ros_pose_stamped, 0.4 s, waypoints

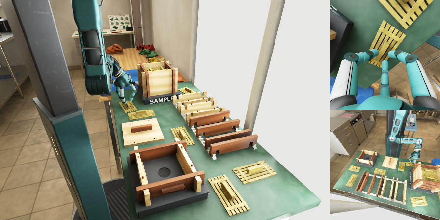R 249 126 48, 0 0 -100, -96 29 0, 26, tips 0 -27 152, 15 9 153, -16 9 152. Base. Camera -263 -769 562, 58 64 -50, 73 -68 -2
pose: {position: {x: 0.2486, y: 0.1256, z: 0.0477}, orientation: {x: -0.596, y: 0.803, z: 0.000, w: 0.000}}
gripper: {position: 0.0256}
thumb: {thumb_x: 0.0000, thumb_y: -0.0273, thumb_z: 0.1521}
index: {index_x: 0.0154, index_y: 0.0089, index_z: 0.1526}
middle: {middle_x: -0.0158, middle_y: 0.0091, middle_z: 0.1523}
base: {forward: 0.0000, left: 0.0000, turn_left: 0.000}

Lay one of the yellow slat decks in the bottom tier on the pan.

pose: {position: {x: 0.2489, y: 0.1257, z: 0.0280}, orientation: {x: -0.596, y: 0.803, z: 0.000, w: 0.000}}
gripper: {position: 0.0257}
thumb: {thumb_x: 0.0000, thumb_y: -0.0278, thumb_z: 0.1519}
index: {index_x: 0.0150, index_y: 0.0093, index_z: 0.1526}
middle: {middle_x: -0.0155, middle_y: 0.0091, middle_z: 0.1519}
base: {forward: -0.0002, left: 0.0000, turn_left: 0.000}
